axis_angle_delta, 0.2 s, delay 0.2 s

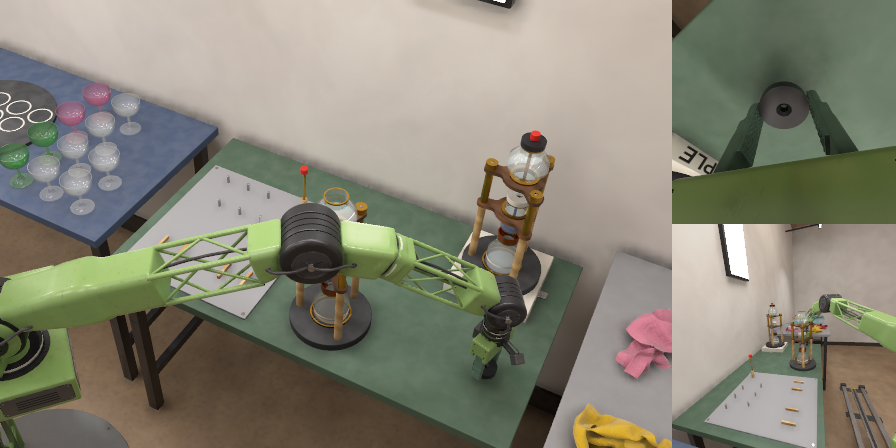R 1083 -345 23, 0 0 -100, -90 -43 0, 57. Base. Camera 293 -1223 1556, 29 66 -69, 93 -37 4

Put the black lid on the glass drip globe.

position: -1.0 1.1 9.3; gripper: 5.1
base: 0.0 0.0 0.0
